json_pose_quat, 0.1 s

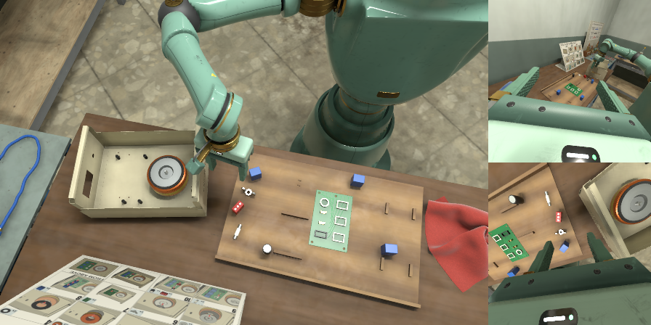R 463 -411 158, 13 1 -99, -29 -96 -4, 65. L 403 243 403, 49 -86 -13, -87 -48 -6, 110. Camera 755 -315 892, -39 -8 -92, -9 99 -4
{"right": {"position": [0.463, -0.411, 0.158], "rotation": [0.013, -0.987, 0.148, -0.066], "gripper": 0.065}, "left": {"position": [0.403, 0.243, 0.403], "rotation": [0.315, 0.637, -0.399, 0.579], "gripper": 0.110}}

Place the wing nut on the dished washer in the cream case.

{"right": {"position": [0.467, -0.381, 0.110], "rotation": [0.005, -0.983, 0.182, -0.020], "gripper": 0.059}, "left": {"position": [0.403, 0.242, 0.404]}}
